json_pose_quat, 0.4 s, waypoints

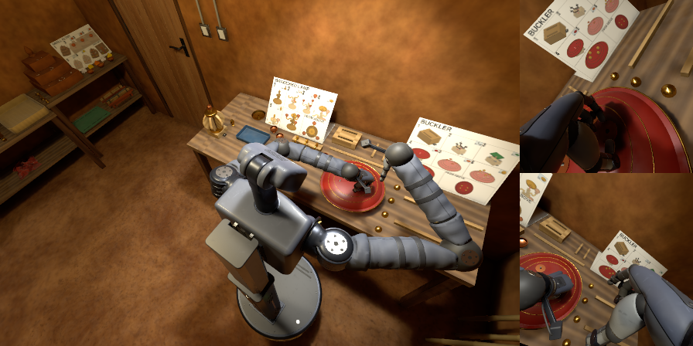R 470 -241 372, -1 0 -100, 100 -1 -1, 61, tips 15 -5 124, 15 98 126, 6 44 75, -10 40 66, -21 39 59. L 535 -173 92, 0 0 -100, -89 45 0, 19, tips 17 -22 107, 17 -67 108, 6 -44 64, -10 -43 57, -22 -41 52. Base. Camera -213 -275 1165, 41 44 -80, 60 -79 -12
{"right": {"position": [0.470, -0.241, 0.372], "rotation": [0.003, -0.709, -0.705, 0.002], "gripper": 0.061, "thumb": [0.015, -0.005, 0.124], "index": [0.015, 0.098, 0.126], "middle": [0.006, 0.044, 0.075], "ring": [-0.010, 0.040, 0.066], "little": [-0.021, 0.039, 0.059]}, "left": {"position": [0.535, -0.173, 0.092], "rotation": [0.000, -0.526, 0.850, -0.001], "gripper": 0.019, "thumb": [0.017, -0.022, 0.107], "index": [0.017, -0.067, 0.108], "middle": [0.006, -0.044, 0.064], "ring": [-0.010, -0.043, 0.057], "little": [-0.022, -0.041, 0.052]}, "base": [0.000, 0.000, 0.000]}

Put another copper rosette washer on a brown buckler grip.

{"right": {"thumb": [0.015, -0.005, 0.125], "ring": [-0.010, 0.040, 0.067], "little": [-0.021, 0.039, 0.058]}, "left": {"position": [0.535, -0.173, 0.081], "gripper": 0.004, "thumb": [0.016, -0.024, 0.105], "index": [0.018, -0.062, 0.106], "middle": [0.006, -0.045, 0.064], "little": [-0.021, -0.041, 0.052]}}
